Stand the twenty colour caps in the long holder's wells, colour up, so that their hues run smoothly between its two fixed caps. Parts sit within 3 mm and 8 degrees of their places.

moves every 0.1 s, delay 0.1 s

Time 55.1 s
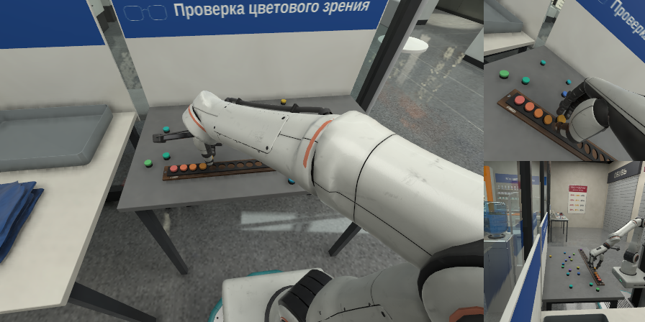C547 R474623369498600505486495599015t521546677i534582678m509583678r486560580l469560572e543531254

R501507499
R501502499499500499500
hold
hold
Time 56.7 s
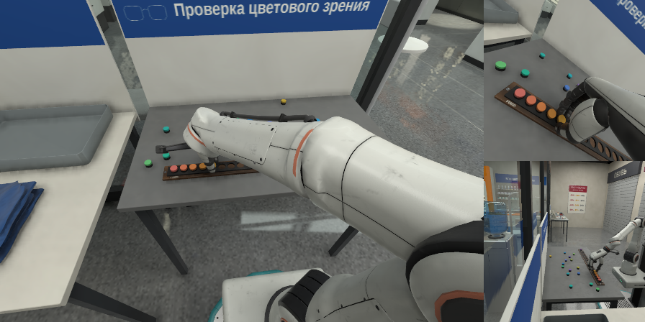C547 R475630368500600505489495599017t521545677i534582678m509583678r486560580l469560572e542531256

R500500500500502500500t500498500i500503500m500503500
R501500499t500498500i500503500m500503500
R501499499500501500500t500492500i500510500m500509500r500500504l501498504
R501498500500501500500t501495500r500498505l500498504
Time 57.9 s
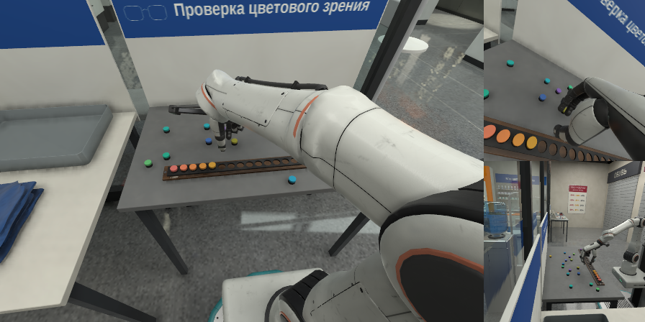C547 R487618385496600505511495599034t522539677i534594678m509594678r486557593l470557583e539530259

R532500543503514502500
R533500543503515502500l500499501
R533500543502515502500
R532500543502514502500
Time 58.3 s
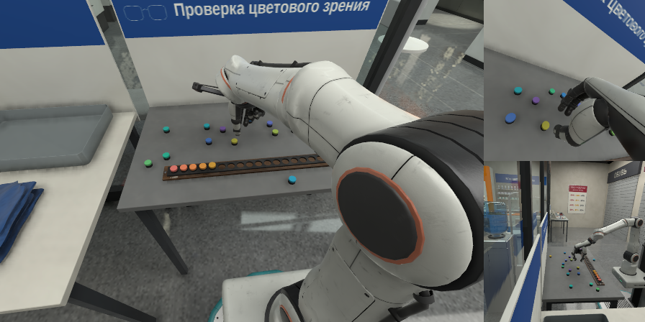C547 R500618404493599508532495595034t522539677i534594678m509594678r486557594l469556584e533530270

R532500543503514502500
R532500543503514502500
R532500544503514502500
R533500544503515502500
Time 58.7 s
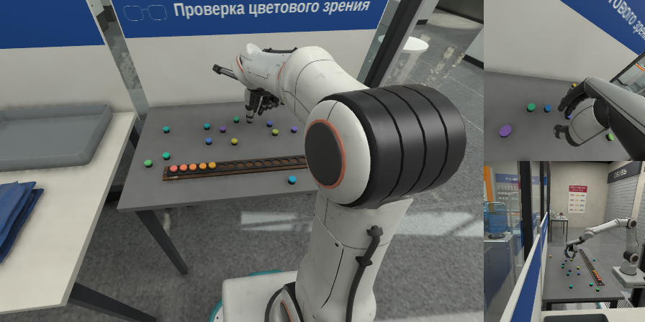C547 R514618424491599511551495586034t522539677i534594678m509594678r486557594l469555585e531533285

R532499543502514502500
R532499543502514502500
R532500543503514502500
R532500543503515502500
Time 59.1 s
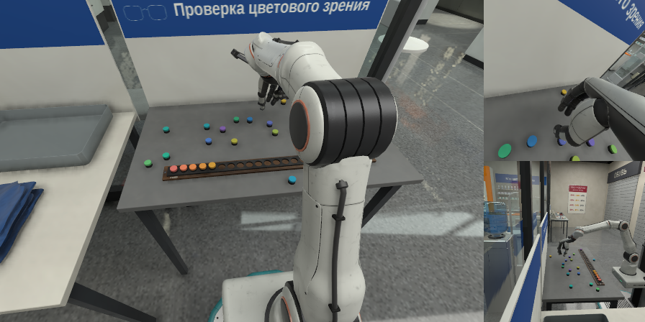C547 R528618443489598514568497573034t522539677i534594678m509594678r486557594l469555585e530540302

R532500543503515502500
R531500542502514502500
R529502540502513502500
R525505536502511502500
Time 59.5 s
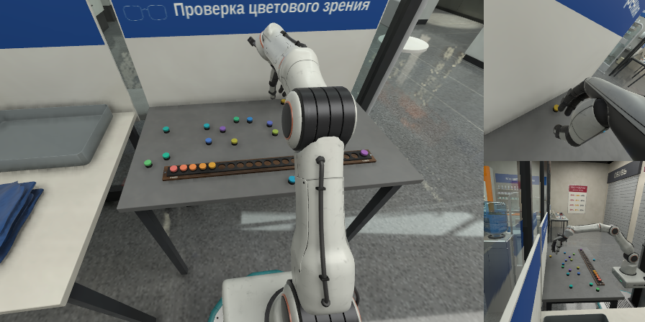C547 R541618462488598518582499557034t522539677i534594678m509594678r486557594l469555585e531552321

R521511528502509501500
R515519520502507501500
R508520511
R503515504
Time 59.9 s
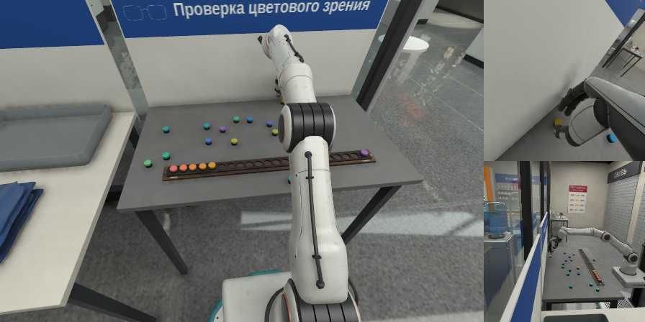C547 R549624473488597520588501547034t522539677i534594678m509594678r486557594l469555585e533568335

R501508500
R499503499
hold
R500499499
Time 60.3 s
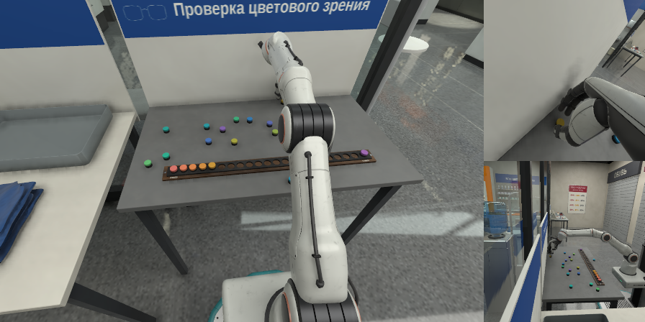C547 R549628473488597521588500547034t522539677i534594678m509594678r486557594l469555585e534569336

hold
hold
hold
R500499498
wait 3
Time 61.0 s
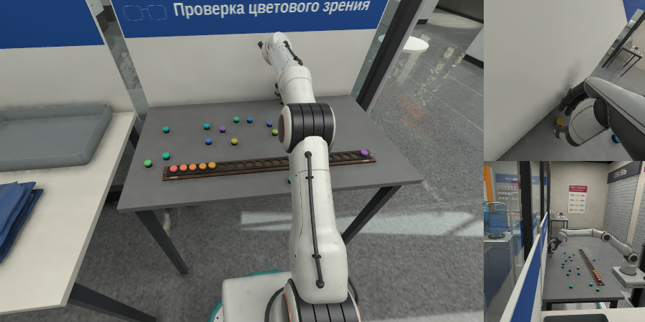C547 R549628473488597522588500547034t522539677i534594678m509594678r486557594l469555585e533569336

R501503499
R501508498
R501510498
R500508499
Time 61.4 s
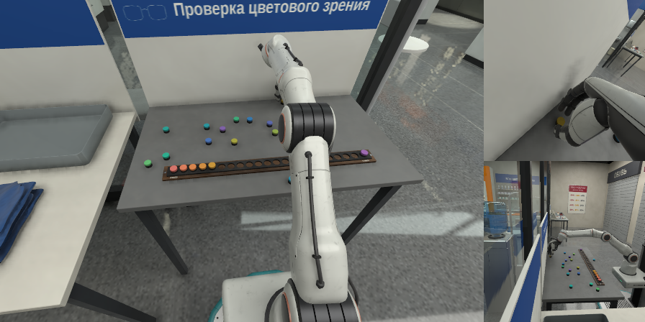C547 R549630473488597521588500547034t522539677i534594678m509594678r486557594l469555585e534568336

R500506499
R500504499
R501501499
R501500499
